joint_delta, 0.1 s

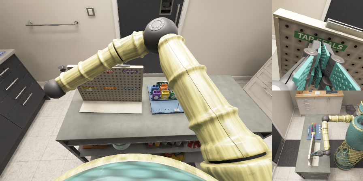R joints 106 -14 68 95 42 89 -61, 701 367 312, 91 1 -42, 1 -100 0, 3. Torso joints 762. Base. Camera 130 3 791, 69 2 -73, 3 -100 0

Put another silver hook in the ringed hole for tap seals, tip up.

R500500499499499499500516 B500500500
